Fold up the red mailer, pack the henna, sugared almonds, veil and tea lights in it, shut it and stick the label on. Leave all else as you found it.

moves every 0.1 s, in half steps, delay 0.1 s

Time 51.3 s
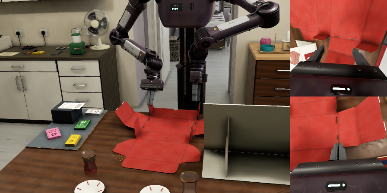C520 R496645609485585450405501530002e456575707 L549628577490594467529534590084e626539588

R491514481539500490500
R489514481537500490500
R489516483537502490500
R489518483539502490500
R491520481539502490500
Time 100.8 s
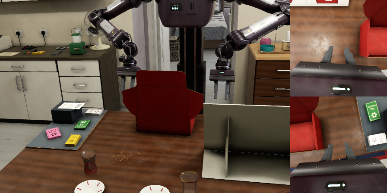C520 R468627615487590458405501531034e429545703 L578627578486590458405500532034e662539617

hold
R500502498
L500502498
B500497503
B499488512
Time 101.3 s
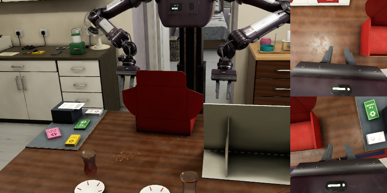C520 R468627615487590458405500531034e428545703 L579627578486590458405500532034e662539618

B499475525
B499463537
B499453546
B499447553
L498502498 B500445556
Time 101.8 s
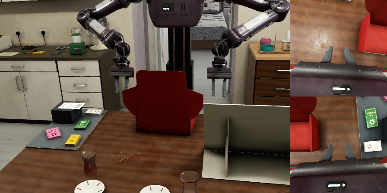C520 R458627609494590456401501515034e407544690 L574627591493590456401500516034e651539641

B500445555
B500449551
B500456545
B499466535
B499478523
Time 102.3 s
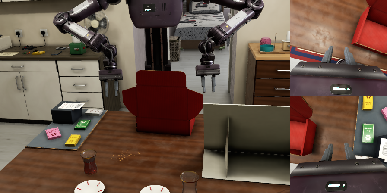C520 R449628600502590456400501497034e384545670 L566627602501590456400500499034e633539667

B500490510
hold
hold
hold
hold
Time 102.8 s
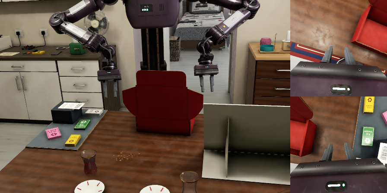C520 R450627599502590456400500497034e383545668 L567628603501590456400500498034e631539669

hold
hold
hold
hold
R489504494500498500540
